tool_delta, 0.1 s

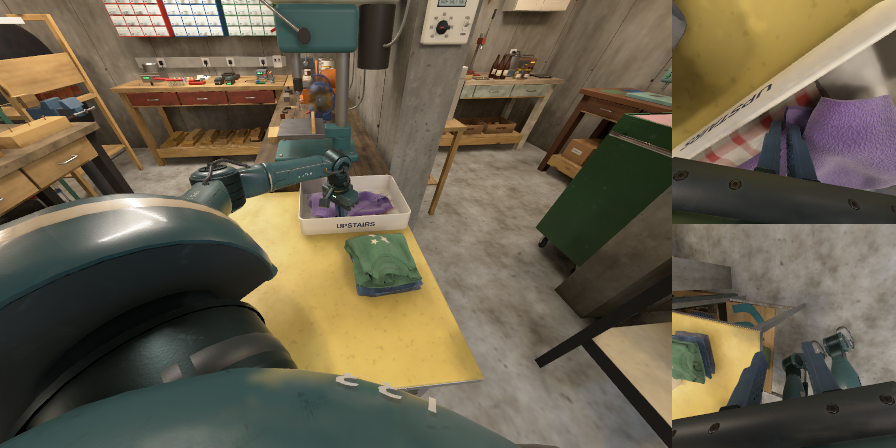R 370 322 -10, -5 93 37, 37 36 -85, 42. L 21 487 595, 10 99 12, -73 -1 68, 9. Base. Head 45 41. Camera 1341, 0 66 75, 100 0 0

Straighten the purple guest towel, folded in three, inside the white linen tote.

R500500500 L500504499500500500498 B500500500
